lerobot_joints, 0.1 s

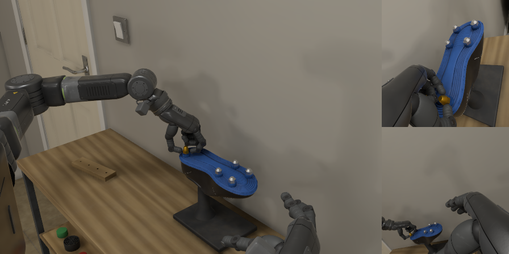R joints 38 38 -15 108 -77 53 -146, 462 -98 356, -21 95 -22, 93 27 25, 96, tips 15 -12 123, 21 106 124, 4 106 125, -13 107 122, -28 104 102. L joints 99 83 -94 102 93 -56 -3, 463 420 204, 0 0 -100, -94 35 0, 9, tips 18 -30 106, 18 -64 108, 6 -44 74, -10 -40 66, -22 -39 60. Torso joints 300. Base. Camera 246 -622 785, 20 88 -43, 97 -24 -6
{"right_j1.pos": 38.1, "right_j2.pos": 37.9, "right_j3.pos": -14.6, "right_j4.pos": 108.5, "right_j5.pos": -76.5, "right_j6.pos": 52.9, "right_j7.pos": -146.0, "right_grip.pos": 100, "right_thumb_x.pos": 15.0, "right_thumb_y.pos": -12.0, "right_thumb_z.pos": 123.1, "right_index_x.pos": 21.1, "right_index_y.pos": 105.7, "right_index_z.pos": 124.2, "right_middle_x.pos": 4.0, "right_middle_y.pos": 106.3, "right_middle_z.pos": 125.3, "right_ring_x.pos": -12.5, "right_ring_y.pos": 106.7, "right_ring_z.pos": 121.6, "right_little_x.pos": -28.1, "right_little_y.pos": 104.4, "right_little_z.pos": 102.2, "left_j1.pos": 99.3, "left_j2.pos": 83.5, "left_j3.pos": -94.3, "left_j4.pos": 101.7, "left_j5.pos": 93.3, "left_j6.pos": -55.7, "left_j7.pos": -3.0, "left_grip.pos": 10, "left_thumb_x.pos": 17.8, "left_thumb_y.pos": -29.7, "left_thumb_z.pos": 106.4, "left_index_x.pos": 18.0, "left_index_y.pos": -64.3, "left_index_z.pos": 108.0, "left_middle_x.pos": 6.4, "left_middle_y.pos": -43.7, "left_middle_z.pos": 74.0, "left_ring_x.pos": -9.9, "left_ring_y.pos": -40.0, "left_ring_z.pos": 65.7, "left_little_x.pos": -21.5, "left_little_y.pos": -39.3, "left_little_z.pos": 59.6, "t1.pos": 300.1, "forward.pos": 0.0, "left.pos": 0.0, "turn_left.pos": 0.0}

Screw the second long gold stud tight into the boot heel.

{"right_j1.pos": 38.1, "right_j2.pos": 37.9, "right_j3.pos": -14.6, "right_j4.pos": 108.5, "right_j5.pos": -76.5, "right_j6.pos": 52.9, "right_j7.pos": -146.0, "right_grip.pos": 100, "right_thumb_x.pos": 14.9, "right_thumb_y.pos": -12.0, "right_thumb_z.pos": 123.1, "right_index_x.pos": 21.1, "right_index_y.pos": 105.6, "right_index_z.pos": 124.3, "right_middle_x.pos": 3.9, "right_middle_y.pos": 106.3, "right_middle_z.pos": 125.3, "right_ring_x.pos": -12.6, "right_ring_y.pos": 106.7, "right_ring_z.pos": 121.6, "right_little_x.pos": -28.1, "right_little_y.pos": 104.3, "right_little_z.pos": 102.2, "left_j1.pos": 99.2, "left_j2.pos": 83.1, "left_j3.pos": -94.1, "left_j4.pos": 100.8, "left_j5.pos": 94.7, "left_j6.pos": -55.9, "left_j7.pos": -5.3, "left_grip.pos": 4, "left_thumb_x.pos": 17.8, "left_thumb_y.pos": -32.1, "left_thumb_z.pos": 105.8, "left_index_x.pos": 18.0, "left_index_y.pos": -60.4, "left_index_z.pos": 107.9, "left_middle_x.pos": 6.4, "left_middle_y.pos": -43.7, "left_middle_z.pos": 74.2, "left_ring_x.pos": -9.9, "left_ring_y.pos": -40.0, "left_ring_z.pos": 65.8, "left_little_x.pos": -21.3, "left_little_y.pos": -39.4, "left_little_z.pos": 59.6, "t1.pos": 300.1, "forward.pos": 0.1, "left.pos": 0.0, "turn_left.pos": 0.0}
